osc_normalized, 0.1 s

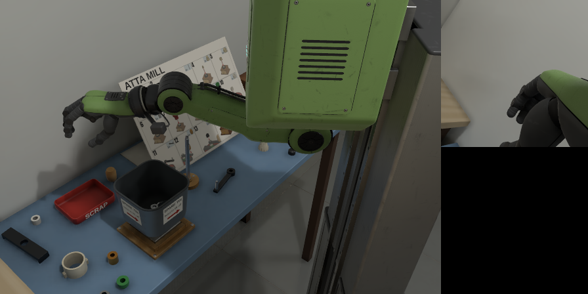R 463 -169 303, 57 0 -82, 82 0 57, 34, tips 15 22 124, 24 72 125, 6 72 125, -10 40 67. Base. Camera 160 579 861, 1 -79 -61, -100 -3 2

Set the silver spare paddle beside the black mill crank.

[0.000, 0.000, 0.000, 0.000, 0.000, 0.000, 0.28, 0.000, 0.000, 0.000, 0.000, 0.000, 0.000, 0.000, 0.000, 0.000, 0.000, 0.000, 0.000, -0.124, 0.000, -0.003]
